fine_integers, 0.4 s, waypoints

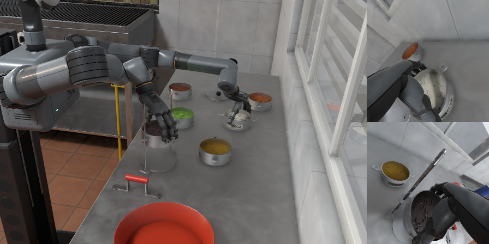R 467 -10 136, -4 1 -100, 80 -60 -4, 96, tips 17 -13 121, 30 114 118, 6 117 119, -19 112 118. L 757 320 39, -2 -3 -100, -51 -86 4, 96, tips 17 26 116, 31 -120 115, 6 -120 117, -19 -120 113. Base. Camera 676 -1104 764, -10 87 -47, 99 13 3
46718,-989,13598,-27868,-13819,454,9600,1658,-1276,12078,2995,11376,11802,560,11695,11887,-1851,11217,11849,75747,31977,3910,29965,-8238,-203,9600,1671,2631,11570,3060,-11977,11545,560,-12038,11660,-1935,-12000,11257,0,0,0

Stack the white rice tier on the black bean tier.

46663,-1023,7058,-27906,-13855,566,9600,1656,1624,12378,2996,9384,12397,460,9992,12188,-1897,10476,12119,75731,31951,3947,29964,-8244,-201,9600,1681,2648,11563,3019,-11979,11547,560,-12036,11665,-1966,-11998,11254,0,0,-1
